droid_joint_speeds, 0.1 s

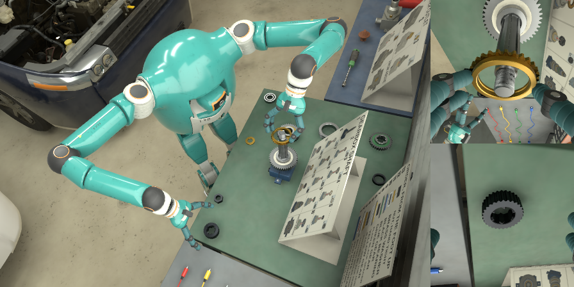R joints 96 96 -87 115 101 -43 -93, 499 -290 864, 28 35 -89, -65 76 9, 126, tips 0 -73 146, 12 73 147, -12 73 146. L joints 100 68 -51 112 -74 80 90, 470 86 1030, 9 -44 -89, 94 34 -8, 62, tips 0 39 146, 12 -37 147, -12 -43 147. Torso joints 415. Base. Camera 984 -316 1907, -57 19 -80, 54 82 -19

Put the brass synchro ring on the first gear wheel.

[0.00, 0.00, 0.00, 0.00, 0.00, 0.00, 0.00, 0.00, 0.000, 0.000, 0.000, 0.000, 0.000, 0.000, 0.000, 0.000, 0.000, -0.32, 0.00, -0.11, 0.15, -0.28, -0.26, -0.04, 0.63, 0.000, 0.000, 0.000, 0.000, 0.000, 0.000, 0.000, 0.000, 0.000, 0.000, 0.000, 0.000, 0.00]
